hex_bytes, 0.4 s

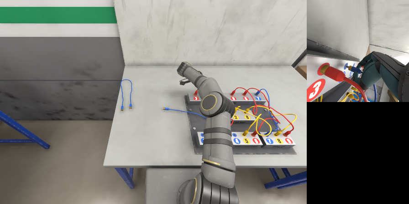R 327 575 558, 50 64 -58, 73 3 68, 4, tips 14 27 90, 15 48 92, 6 38 53. Base. Head 0 50. Camera 651, 0 77 64, 100 0 0

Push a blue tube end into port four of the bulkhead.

8307F882C800800800FFF800800800800800800800800800800800800800800
